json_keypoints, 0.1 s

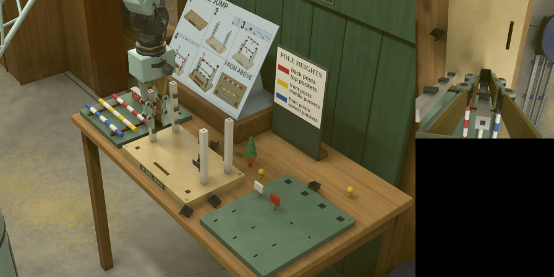R 736 273 908, -1 -1 -100, -100 0 1, 23. Camera -106 -1128 1938, 50 66 -56, 80 -60 -1
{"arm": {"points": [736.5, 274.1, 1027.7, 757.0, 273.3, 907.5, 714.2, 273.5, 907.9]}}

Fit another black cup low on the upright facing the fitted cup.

{"arm": {"points": [737.0, 278.0, 1027.7, 745.8, 276.9, 907.6, 725.8, 277.0, 907.8]}}
